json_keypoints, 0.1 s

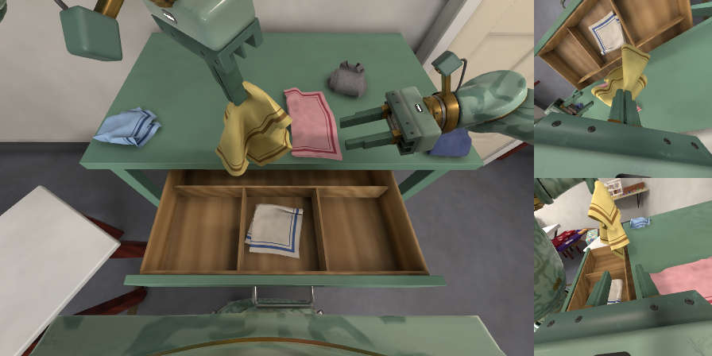R 475 -153 900, -1 95 -32, 100 1 0, 43. L 443 42 1011, 15 -20 -97, 71 70 -4, 2. Base. Head 0 60. Camera 212 0 1187, 50 0 -87, 0 -100 0
{"right": {"points": [475.5, -267.0, 938.7, 443.1, -153.4, 900.6, 506.3, -153.0, 900.3]}, "left": {"points": [425.4, 66.7, 1127.1, 451.2, 49.9, 1010.6, 435.6, 34.7, 1011.4]}, "base": [0.0, 0.0, 0.000], "head": [0.001, 1.047]}

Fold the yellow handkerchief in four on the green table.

{"right": {"points": [475.2, -255.7, 936.2, 442.7, -141.6, 899.8, 505.9, -141.2, 899.5]}, "left": {"points": [441.2, 85.4, 1143.7, 472.3, 57.5, 1030.8, 456.8, 44.8, 1031.4]}, "base": [0.1, 0.0, 0.000]}
